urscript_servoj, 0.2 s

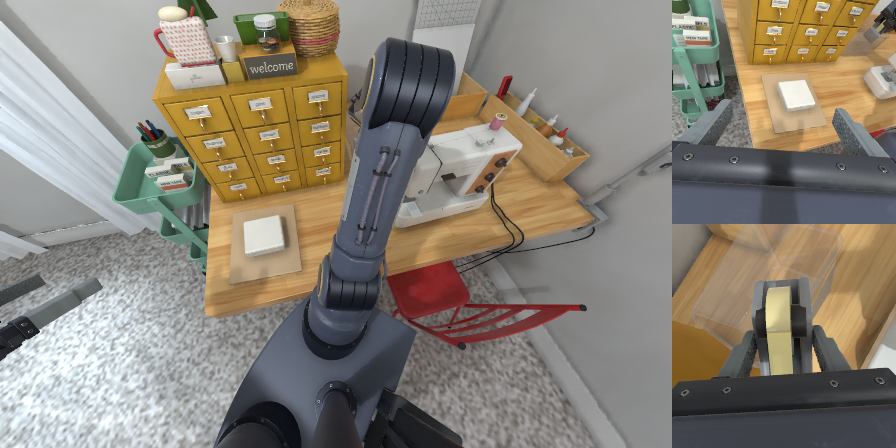R joints 58 6 -4 100 -60 23 -93, 241 -720 238, 9 -69 -72, -96 13 -25, 59. L joints -16 0 -8 109 41 55 105, 413 61 385, 26 -81 -52, -90 -41 18, 110. Torso joints 465. Camera 7 -61 715, 27 -46 -84, -86 -51 0
servoj([1.0172, 0.1070, -0.0646, 1.7429, -1.0524, 0.3957, -1.6268]) # right
rq_move(118) # right
servoj([-0.2876, 0.0031, -0.1468, 1.8977, 0.7185, 0.9615, 1.8407]) # left
rq_move(0) # left
set_torso([0.465])

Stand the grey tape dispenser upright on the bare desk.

servoj([0.9706, 0.0286, -0.0860, 1.9421, -1.3105, 0.3362, -1.4270]) # right
rq_move(141) # right
servoj([-0.2869, 0.0024, -0.1475, 1.8990, 0.7198, 0.9614, 1.8387]) # left
